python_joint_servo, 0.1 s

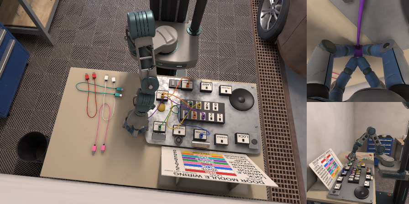R joints 51 -68 23 123 19 16 4, 575 -113 23, 36 -21 -91, 93 12 34, 12, tips 0 -21 155, 23 0 156, 0 9 150, -10 0 151. Torso joints 593. Base. Camera 830 6 1074, -38 -3 -93, -11 99 1
arm.servo_j([0.886, -1.179, 0.394, 2.146, 0.325, 0.284, 0.073])
arm.gripper.move(0.012)
arm.move_thumb(0.000, -0.021, 0.155)
arm.move_index(0.023, 0.000, 0.156)
arm.move_middle(0.000, 0.009, 0.150)
arm.move_ring(-0.010, 0.000, 0.151)
torso.move(0.593)
base.move(0.000, 0.000, 0.000)

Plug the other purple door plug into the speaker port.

arm.servo_j([1.021, -1.336, 0.453, 2.050, 0.334, 0.323, 0.078])
arm.gripper.move(0.000)
arm.move_thumb(0.000, -0.011, 0.151)
arm.move_index(0.002, 0.000, 0.145)
arm.move_middle(0.000, 0.004, 0.147)
arm.move_ring(-0.004, 0.000, 0.147)
